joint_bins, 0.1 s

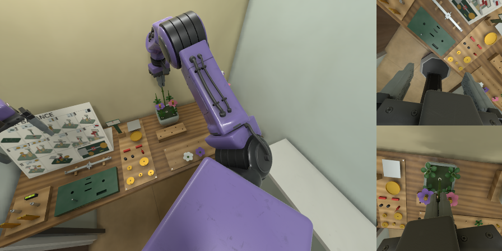R joints 132 13 -27 68 34 -69 0, 581 -499 280, 10 -2 -99, -26 -96 0, 6. L joints 141 -7 29 62 16 -96 58, 565 38 404, 0 0 -100, 0 -100 0, 94. Torso joints 830. Base. Head -55 52. Camera 93 -61 731, 35 -50 -79, -82 -58 0

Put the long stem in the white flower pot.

128 128 128 130 128 131 127 0 128 128 128 128 128 128 128 255 128 128 128 128 128 128
